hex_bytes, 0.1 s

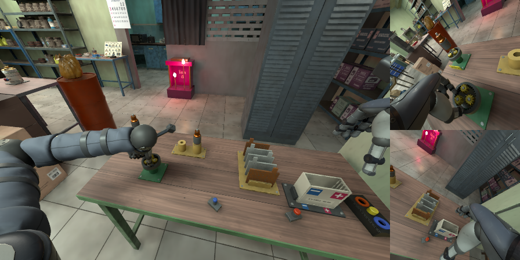R 330 202 217, 0 100 0, 34 0 94, 96, tips 15 -12 123, 21 106 124, 4 106 125, -13 107 122, -28 104 102. L -203 448 403, 0 100 0, 66 1 -75, 19, tips 15 -23 124, 15 -70 126, 7 -44 68, -10 -41 60, -22 -40 54. Camera 541, 0 59 81, 100 0 0

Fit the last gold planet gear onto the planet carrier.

800800800800800800000800800800800800800800800800800800800800800800800800800800800800C4180080080080080080080080181A8007F2823800800800
